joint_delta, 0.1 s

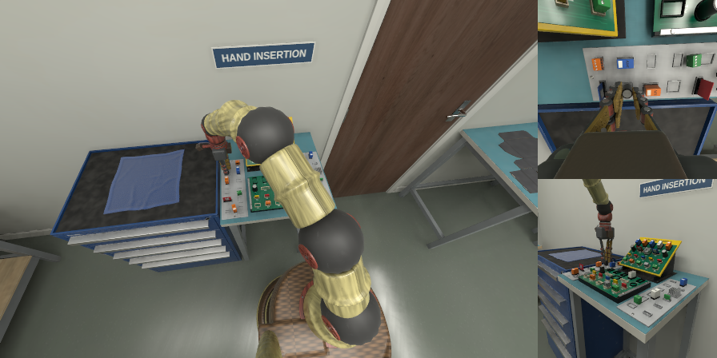R joints -30 35 21 72 0 51 116, 632 352 41, 0 1 -100, -100 -6 0, 20. Torso joints 302. Camera 50 191 820, 55 -5 -84, -8 -100 0

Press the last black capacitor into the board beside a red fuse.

R500498499500500503500491
